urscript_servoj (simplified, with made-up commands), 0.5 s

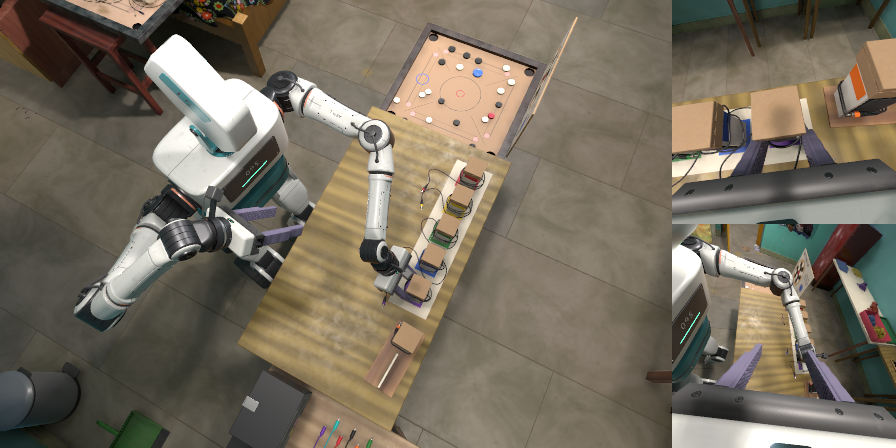R joints 138 51 -85 102 -42 77 -30, 363 -76 458, 22 67 -71, 96 0 30, 80. L joints 95 9 -110 69 -110 66 80, 664 66 41, 51 11 -86, 21 -98 0, 51. Torso joints 332. Base. Camera 719 -214 1416, -26 20 -95, 77 64 -7
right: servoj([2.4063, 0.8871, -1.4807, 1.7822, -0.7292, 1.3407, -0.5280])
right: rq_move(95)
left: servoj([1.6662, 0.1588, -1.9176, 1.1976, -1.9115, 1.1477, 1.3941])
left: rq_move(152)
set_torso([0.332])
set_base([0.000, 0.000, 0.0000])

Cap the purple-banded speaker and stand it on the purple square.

left: servoj([1.6558, 0.1564, -1.9246, 1.1955, -1.9236, 1.1396, 1.4017])
left: rq_move(93)
